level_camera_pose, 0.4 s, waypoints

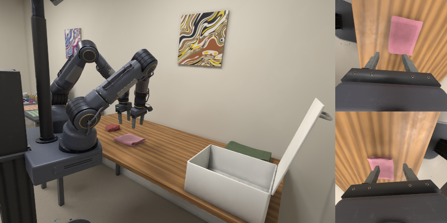R -166 368 1134, -8 98 17, -52 10 -85, 67. L -263 366 1198, 7 99 8, 52 -10 85, 66. Base. Camera 550, 2 23 97, 100 -8 0
R458592533492598517448510415067 L434591549507599508552490585066 B500500500

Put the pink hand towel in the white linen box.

R445616549493598518444511418067 L421616566507599508556489582066
